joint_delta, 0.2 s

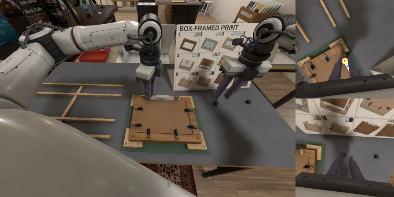R joints 103 18 -107 66 -73 84 21, 569 -123 62, 0 0 -100, 41 -91 0, 36. L joints 88 42 -81 107 -89 98 159, 437 170 58, 0 0 -100, 100 6 0, 23. Torso joints 306. Base. Camera 139 34 421, 58 28 -77, 44 -90 0

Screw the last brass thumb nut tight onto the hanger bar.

L499500500501499499500485 B500500500
